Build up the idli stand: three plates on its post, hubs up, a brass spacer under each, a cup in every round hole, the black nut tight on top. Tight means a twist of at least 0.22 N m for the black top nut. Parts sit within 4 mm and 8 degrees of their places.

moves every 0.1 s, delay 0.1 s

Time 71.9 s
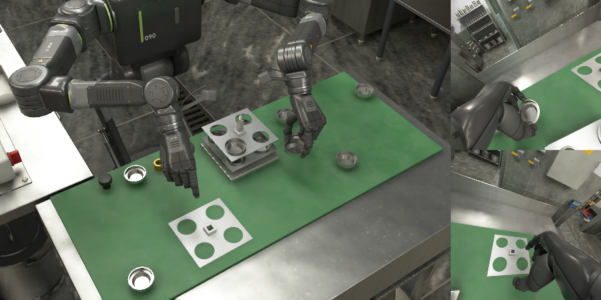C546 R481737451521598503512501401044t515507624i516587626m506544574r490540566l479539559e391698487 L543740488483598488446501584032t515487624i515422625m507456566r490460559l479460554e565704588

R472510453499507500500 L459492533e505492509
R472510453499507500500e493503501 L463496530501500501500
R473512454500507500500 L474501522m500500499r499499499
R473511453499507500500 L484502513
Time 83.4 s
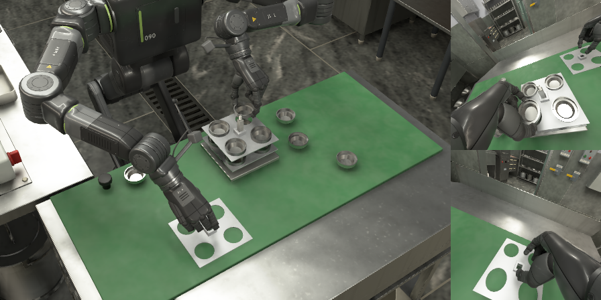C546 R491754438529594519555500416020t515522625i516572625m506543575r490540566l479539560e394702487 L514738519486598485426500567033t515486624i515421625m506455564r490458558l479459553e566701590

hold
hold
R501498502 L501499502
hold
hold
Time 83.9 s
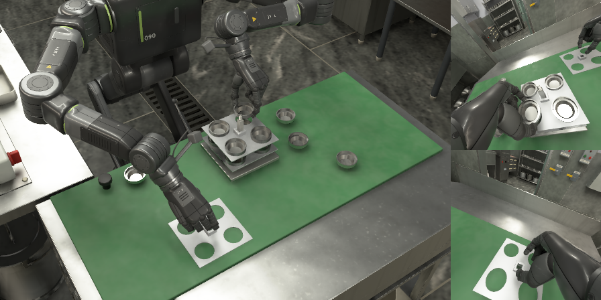C546 R492754438529594519555500416020t515522625i516572625m506543575r490540566l479539560e394702487 L514738520486598485426500567032t515485625i515421625m506455564r490458558l479459553e566701591

hold
L500506501501500500500
L500512501
L499515501
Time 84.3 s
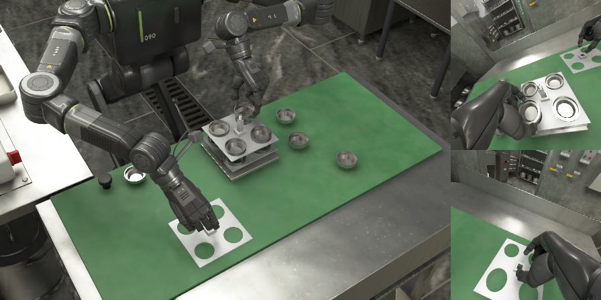C546 R492754438529594519555500416020t515522625i516572625m506543575r490540566l479539560e394702487 L514740520486598486426499568032t515485625i515421625m506455564r490458558l479459553e566701591

L499512502t501494499i500505500
L499508502t500498500i500502500
L500504501t500501500i500499500
Lt500502500i500499500
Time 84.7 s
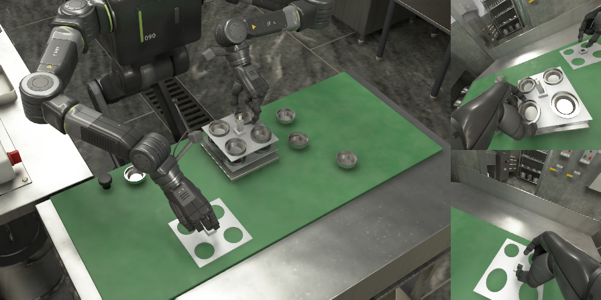C546 R492754438529594519555500416020t515522625i516572625m506543575r490540566l479539560e394702487 L514745520486598486426499567033t515486625i515420625m506455564r490458558l479459553e566704591

L500499501t500502500i500498500
Lt500502500i500498500
L500498502t500506500i500494500m500500502r500500501l500500501
L500494502i500494500m500501505r500502503l500501504
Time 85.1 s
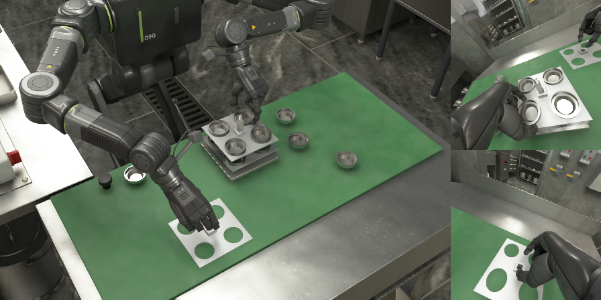C546 R492754438529594519555500416020t515522625i516572625m506543575r490540566l479539560e394702487 L514745520486598486426499568037t515488625i515418625m506455564r490458558l479459553e566704591

L501486502i500496500m500500506r500501506
L501474502500501501500m500500506
L499464502500502501500t500497500i500503500m500501506r500500505l501501504e501480502
L492458498499505501500t500491500i500509500m500501504e499478498
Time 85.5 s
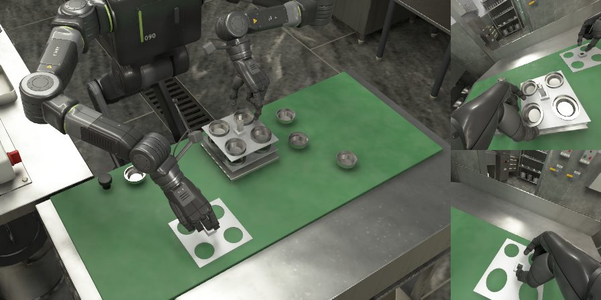C546 R492754438529594519555500416020t515522625i516572625m506543575r490540566l479539560e394702487 L514736520485598486427499568043t515493625i515413625m506456572r490460564l478461557e566700591

L483460494498508502500t500489500i500512500e494479492
L470473487498510502500t500490500i500511500l500500501
L459487481497511503500t500499500i500503500
L453502477497511503500t500495499i501506499m500500497r500500497l500500498
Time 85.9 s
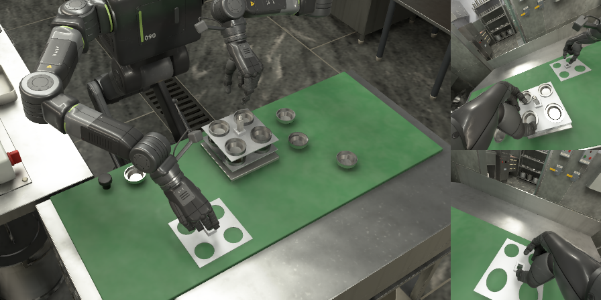C546 R492754438529594519555500416020t515522625i516572625m506543575r490540566l479539560e394702487 L506725516481597485435499576026t515482625i515425625m506457574r491460566l479461560e564694588

L452513476497511503500t500499500i500502500m500500501r499500500l500499500
L453520477497511503500i500502500m500500501e478513471
L455524478497511504500t500495499i500506499m500500499r499500500l500500499e479516475
L456527479497512504500t500499500i500501500m500500501r500500501l500501500e478519477
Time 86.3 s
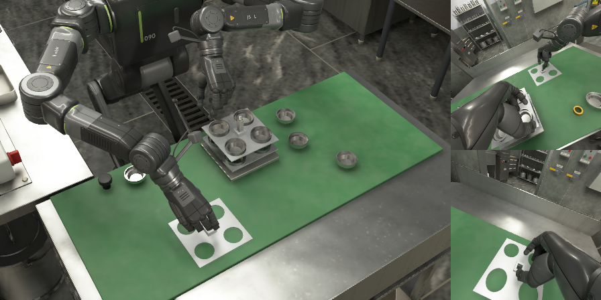C546 R492754438529594519555500416020t515522625i516572625m506543575r490540566l479539560e394702487 L484732505474595486449499586023t515480624i515428625m506457574r490460565l479460559e552699572

L458530479498512504500i500499500m500500501e478523479
L459532479498511504500e478524481
L461533480498511504500
L465531483497509503500
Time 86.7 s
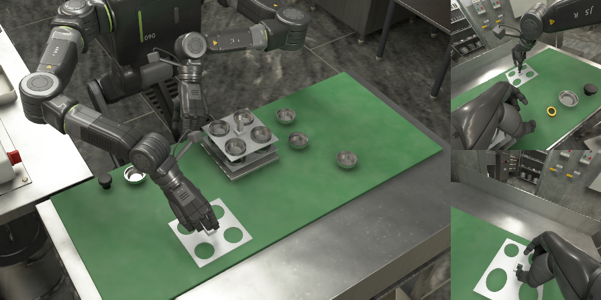C546 R492754438529594519555500416020t515522625i516572625m506543575r490540566l479539560e394702487 L467744496467594489464499593023t515480624i515427625m506457574r490460566l478462559e543708564

L471527486498507502500
L480521491
L489514495499501501500
L496507499
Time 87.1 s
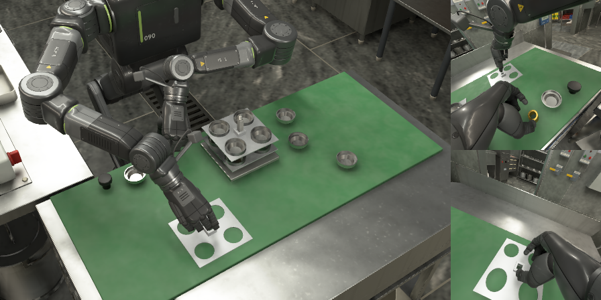C546 R492754438529594519555500416020t515522625i516572625m506543575r490540566l479539560e394702487 L457753491465593489470499595023t515480624i515427625m506457574r490460566l478462559e536714560

hold
hold
hold
hold
L500508501
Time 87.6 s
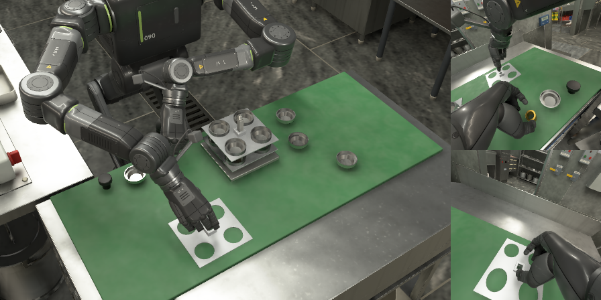C546 R492754438529594519555500416020t515522625i516572625m506543575r490540566l479539560e395702487 L457754491464593489470500595023t515480624i515427625m506457574r490460566l478462559e536715560

L500518501
L500522501e499510501
L501518501t500497500i499501500
L501510501t500495500i499504500
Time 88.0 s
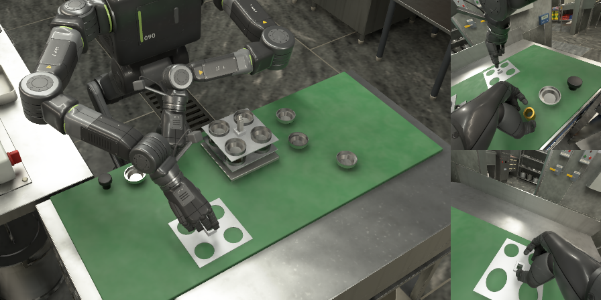C546 R492754438529594519555500416020t515522625i516572625m506543575r490540566l479539560e394702487 L457761491464593489470500595023t515480624i515427625m506457574r490460566l478462559e536718561

L500504501t500495500i500504500
L500501501t500495500i500504500
Lt500496500i500504500
Lt500496500i500504500
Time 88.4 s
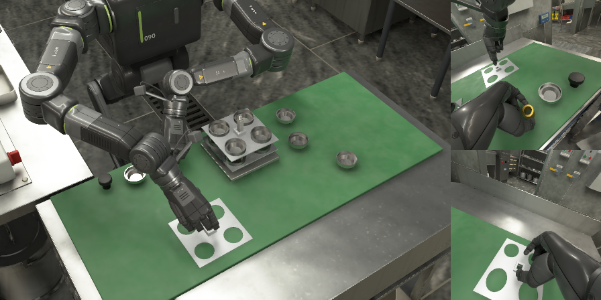C546 R492754438529594519555500416020t515522625i516572625m506543575r490540566l479539560e394702487 L457763491464593489470500595016t515475624i515431625m506457574r490460566l478462559e536719561

Lt500501500i500504500
Lt500498500i500502500
Lt501493498i501505498m500500498r500500498l501499499
Lt501490498i501507498m500500497r500500497l501499497
L500498502i501507498m500500497
L501494502i501508498m500500497r500500497l501500497
